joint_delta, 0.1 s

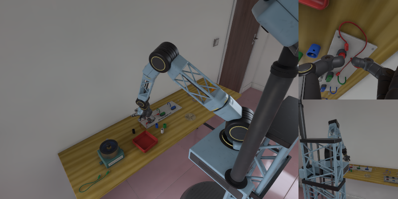R joints -27 50 -16 107 -12 17 7, 728 99 61, 21 -22 -95, 92 39 11, 14, tips 0 -20 158, 30 124 157, 0 17 160, -30 125 157. Torso joints 586. Base. Camera -171 717 1051, 65 -48 -59, -62 -79 -5

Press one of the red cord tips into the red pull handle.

R406537420508448475603501t500500500i500500500m500500500r500500500 T501
